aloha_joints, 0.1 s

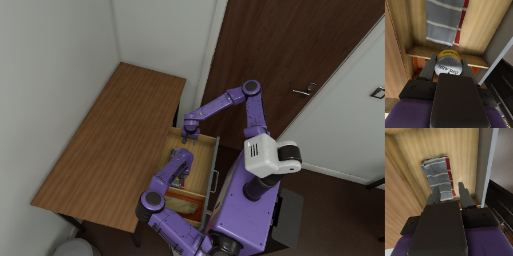R joints 126 68 31 123 69 79 -77, 383 -312 221, -9 -2 -100, -97 -21 10, 46. L joints 90 -8 65 89 -68 -77 40, 349 -121 172, 0 0 -100, -98 -21 -1, 57. Torso joints 840. Base. Camera 228 375 1365, 13 -56 -82, -90 -41 14
[1.579, -0.132, 1.129, 1.560, -1.186, -1.337, 0.703, 0.61, 2.204, 1.188, 0.537, 2.141, 1.199, 1.376, -1.352, 0.49, 0.840, 0.000, 0.000, 0.000]

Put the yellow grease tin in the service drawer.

[1.567, -0.190, 1.106, 1.594, -1.224, -1.300, 0.789, 0.55, 2.200, 1.186, 0.538, 2.141, 1.199, 1.373, -1.350, 0.49, 0.841, 0.000, 0.000, 0.001]
